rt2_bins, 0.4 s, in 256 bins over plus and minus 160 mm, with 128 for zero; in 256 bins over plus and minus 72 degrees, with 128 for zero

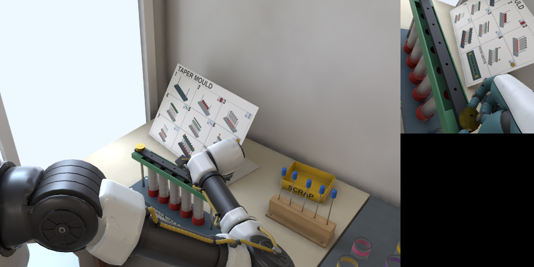R 428 -452 950, -1 -1 -100, 100 -4 -1, 17, tips 17 24 106, 17 70 108, 6 43 74, -10 40 66, -21 40 59. Base. Camera -426 -314 1729, 82 -10 -56, -11 -99 1

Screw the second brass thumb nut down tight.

0 129 128 128 128 128 182 209 128 128 128 128 128 128 128 128 128 128 128 128 128 127 128 128 128 128
